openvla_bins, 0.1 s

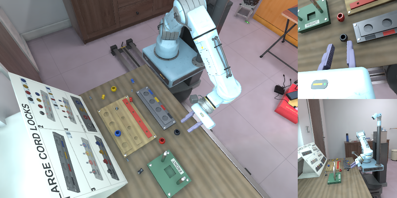R 142 88 715, -75 62 23, -48 -75 46, 34. Base. Camera 695, 4 -53 -85

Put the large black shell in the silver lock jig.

122 134 131 128 128 128 120 128 128 128
